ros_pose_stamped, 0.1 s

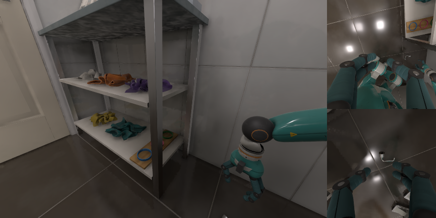R 442 -277 224, -1 -1 -100, -86 -52 1, 49, tips 0 -34 146, 12 33 147, -12 33 147. L 374 252 702, -1 -1 -100, 61 -79 0, 23, tips 0 21 146, 12 -20 146, -12 -20 146. Base. Camera 184 -4 635, 92 -4 -39, -5 -100 0
right_pose: {position: {x: 0.4425, y: -0.2772, z: 0.2241}, orientation: {x: 0.871, y: -0.491, z: 0.000, w: 0.007}}
right_gripper: {position: 0.0493}
right_thumb: {thumb_x: 0.0000, thumb_y: -0.0336, thumb_z: 0.1457}
right_index: {index_x: 0.0115, index_y: 0.0328, index_z: 0.1470}
right_middle: {middle_x: -0.0115, middle_y: 0.0329, middle_z: 0.1465}
left_pose: {position: {x: 0.3736, y: 0.2523, z: 0.7016}, orientation: {x: 0.947, y: 0.321, z: -0.005, w: 0.001}}
left_gripper: {position: 0.0233}
left_thumb: {thumb_x: 0.0000, thumb_y: 0.0208, thumb_z: 0.1456}
left_index: {index_x: 0.0115, index_y: -0.0196, index_z: 0.1464}
left_middle: {middle_x: -0.0115, middle_y: -0.0195, middle_z: 0.1462}
base: {forward: 0.0000, left: 0.0000, turn_left: 0.000}

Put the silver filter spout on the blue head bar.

right_pose: {position: {x: 0.4425, y: -0.2782, z: 0.1721}, orientation: {x: 0.877, y: -0.480, z: 0.004, w: 0.005}}
right_gripper: {position: 0.0497}
right_thumb: {thumb_x: 0.0000, thumb_y: -0.0338, thumb_z: 0.1458}
right_index: {index_x: 0.0115, index_y: 0.0322, index_z: 0.1469}
right_middle: {middle_x: -0.0115, middle_y: 0.0331, middle_z: 0.1465}
left_pose: {position: {x: 0.3737, y: 0.2523, z: 0.7013}, orientation: {x: 0.947, y: 0.321, z: -0.005, w: 0.001}}
left_gripper: {position: 0.0234}
left_thumb: {thumb_x: 0.0000, thumb_y: 0.0210, thumb_z: 0.1456}
left_index: {index_x: 0.0115, index_y: -0.0197, index_z: 0.1464}
left_middle: {middle_x: -0.0115, middle_y: -0.0196, middle_z: 0.1461}
base: {forward: -0.0001, left: 0.0000, turn_left: 0.000}
